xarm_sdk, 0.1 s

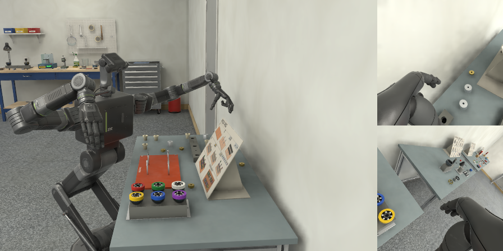R 472 -429 323, 0 0 -100, 88 -47 0, 96, tips 15 -12 123, 21 106 124, 4 106 125, -13 107 122, -28 104 102. L 423 544 254, 4 -41 -91, -97 -23 6, 96, tips 15 12 123, 24 -105 124, 6 -106 125, -10 -40 66, -22 -39 60. Base. Camera 1460 -1210 706, -57 78 -26, 81 59 -1
right.set_servo_cartesian([472.2, -429.0, 323.0, -179.8, -0.1, 61.9])
right.set_gripper_position(850)
right.move_thumb(15.0, -12.0, 123.1)
right.move_index(21.1, 105.6, 124.2)
right.move_middle(3.9, 106.3, 125.3)
right.move_ring(-12.5, 106.7, 121.6)
right.move_little(-28.1, 104.4, 102.2)
left.set_servo_cartesian([422.5, 543.7, 254.3, 176.3, -23.9, -75.0])
left.set_gripper_position(850)
left.move_thumb(15.1, 12.3, 123.0)
left.move_index(23.9, -105.4, 124.3)
left.move_middle(6.1, -106.2, 125.3)
left.move_ring(-9.8, -39.7, 65.9)
left.move_little(-21.6, -38.7, 59.8)
base.move(0.0, 0.0, 0.0)

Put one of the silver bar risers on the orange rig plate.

right.set_servo_cartesian([472.2, -429.1, 322.8, -179.8, -0.1, 61.9])
left.set_servo_cartesian([457.6, 517.3, 225.5, 175.7, -22.9, -76.8])
left.move_thumb(15.0, 12.0, 123.1)
left.move_index(24.0, -105.4, 124.3)
left.move_middle(6.2, -106.2, 125.3)
left.move_ring(-9.8, -39.7, 65.7)
left.move_little(-21.4, -38.7, 59.8)
base.move(0.0, 0.1, 0.0)
